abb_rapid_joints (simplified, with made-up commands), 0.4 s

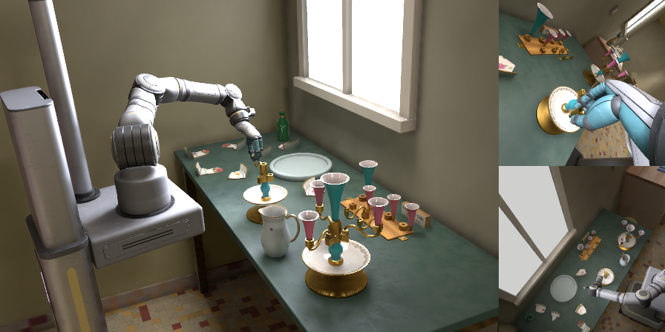R joints -69 71 -62 71 19 82 102, 481 168 169, -6 -10 -99, 6 -99 10, 9, tips 12 30 105, 18 52 106, 3 50 107. Torso joints 566. Base. Camera -256 -1151 761, 44 81 -38, 86 -50 -7
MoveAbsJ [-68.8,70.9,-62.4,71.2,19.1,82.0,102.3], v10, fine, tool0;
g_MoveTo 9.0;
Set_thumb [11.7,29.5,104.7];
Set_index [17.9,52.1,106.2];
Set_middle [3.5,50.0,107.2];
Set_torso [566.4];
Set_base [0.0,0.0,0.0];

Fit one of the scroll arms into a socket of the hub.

MoveAbsJ [-69.0,70.9,-62.1,71.8,19.3,81.1,102.3], v20, fine, tool0;
g_MoveTo 0.0;
Set_thumb [11.1,34.4,103.3];
Set_index [17.7,48.0,105.0];
Set_middle [3.6,46.6,105.7];
Set_base [-0.1,0.0,0.0];
